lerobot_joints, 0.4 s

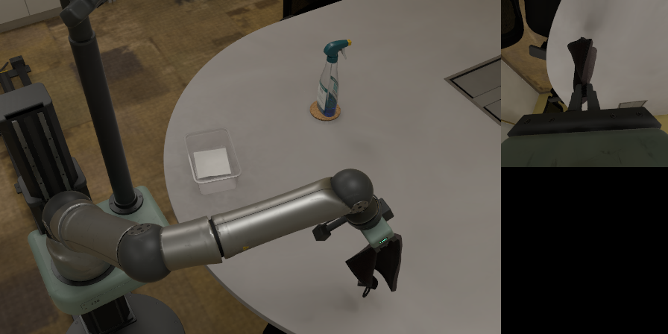R joints -8 57 84 70 -55 71 -6, 464 520 324, 5 43 -90, -99 11 0, 8. Torso joints 462. Base. Camera 913 -40 1305, -57 33 -75, 51 86 -1
{"j1.pos": -8.0, "j2.pos": 56.9, "j3.pos": 84.5, "j4.pos": 70.4, "j5.pos": -54.7, "j6.pos": 70.6, "j7.pos": -5.7, "grip.pos": 8, "t1.pos": 462.0, "forward.pos": 0.0, "left.pos": 0.0, "turn_left.pos": 0.0}

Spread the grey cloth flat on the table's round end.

{"j1.pos": -8.0, "j2.pos": 57.0, "j3.pos": 84.5, "j4.pos": 70.4, "j5.pos": -54.7, "j6.pos": 70.6, "j7.pos": -5.7, "grip.pos": 8, "t1.pos": 462.0, "forward.pos": 0.4, "left.pos": 0.0, "turn_left.pos": 0.0}
